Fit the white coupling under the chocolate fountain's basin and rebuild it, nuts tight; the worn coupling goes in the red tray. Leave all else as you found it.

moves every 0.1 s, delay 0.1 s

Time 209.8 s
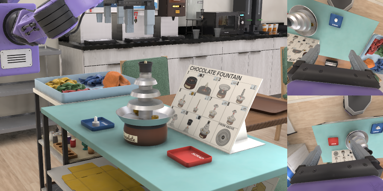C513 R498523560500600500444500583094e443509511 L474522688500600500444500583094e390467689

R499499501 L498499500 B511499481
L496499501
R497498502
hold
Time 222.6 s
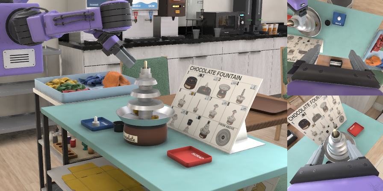C513 R492557630570571494492500400071e480510554 L478521686500600500447500585094e394466690

R511502496
hold
hold
hold
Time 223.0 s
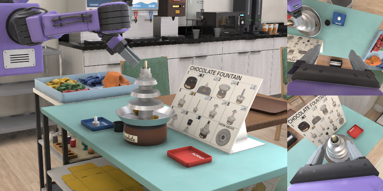C513 R495557629570571494492500400071e479511552 L478522687500600500447500585094e394466690

R500500500
hold
hold
R503503500
R507507500
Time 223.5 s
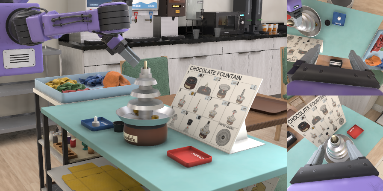C513 R496557629570571494492500400071e479511552 L478522687500600500447500585094e394466690

R514514499
R520520498
R523522498
R521521498
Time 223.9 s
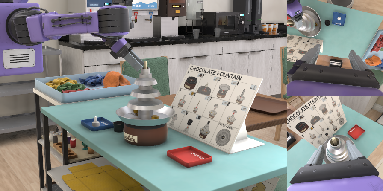C513 R501563629570571494492500400071e479514551 L478522687500600500447500585094e394466690

R517517499
R511512499
R506507499
R503503500
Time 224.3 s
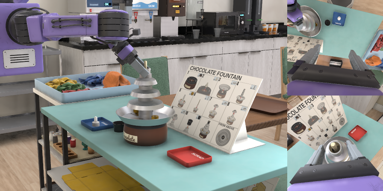C513 R506567629570571494492500400071e479517550 L478522687500600500447500585094e394466690

R501501500
R500500500500500500464
hold
hold
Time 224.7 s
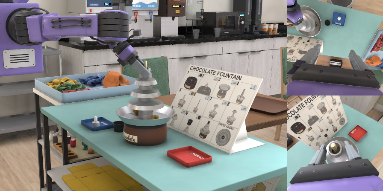C513 R506568628570571494492500400046e479517550 L478522686500600500447500585094e394466690

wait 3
R500493500
R500486500e499500498
R500475500e499495497
R500466500
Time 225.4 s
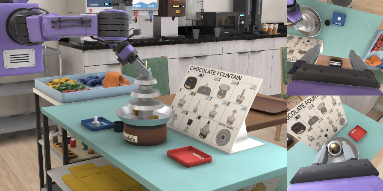C513 R506565628570571494492500400046e479516549 L478522687500600500447500585094e394467689

R500456500
R499451500
R498445500
R496443501e497477501
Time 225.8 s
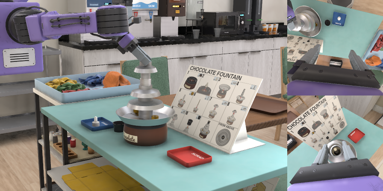C513 R506552628570571494492500400046e478510548 L478522686500600500447500585094e394466690

R490451502500501500500
R481467503500502500500
R469490505500504500500
R458511507500505500500
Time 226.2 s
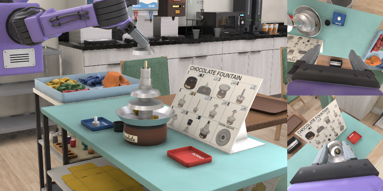C513 R502537629570571494491500400046e477503551 L478522686500600500447500585094e394466690

R450528508500507500500
R446537509500507500500
R445541509500507500500e502480550
R446544508500507501500e501483554
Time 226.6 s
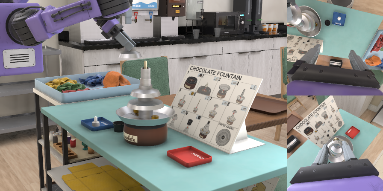C513 R486545632570570489484500401046e478495563 L478522686500600500447500585094e394466690

R449548507500507501500e499489560
R453551507500506501500e498496562
R458556506500505500500e498507563
R463560505500504501500e498518559
